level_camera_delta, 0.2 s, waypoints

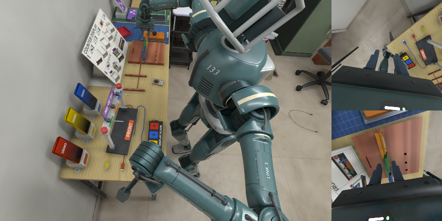R -88 800 1105, -1 100 -1, 100 1 -4, 28. L -14 612 131, 2 100 -1, -58 2 82, 42. Base. Camera 906, 5 84 54, 100 -6 0

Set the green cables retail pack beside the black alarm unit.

R499507500501499499500 L500500500 B500500500
